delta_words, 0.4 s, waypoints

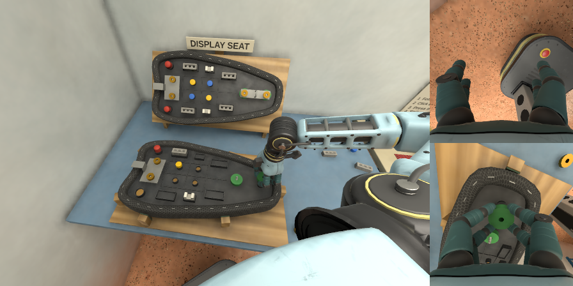R 169 538 296, 0 100 0, 21 0 -98, 16, tips 20 -16 130, 19 17 130, -19 17 130, -19 -17 130. L -286 967 -219, 0 100 0, 54 0 84, 112, tips 19 66 131, 19 -66 131, -19 -66 131, -19 66 131. Base. Head -29 50. Camera 1452, 0 77 64, 100 0 0

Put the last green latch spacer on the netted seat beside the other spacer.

R down 11 near 1 close 15t499516494i500473487m500473486r500529485 L right 0 tipaway 0 B500500500
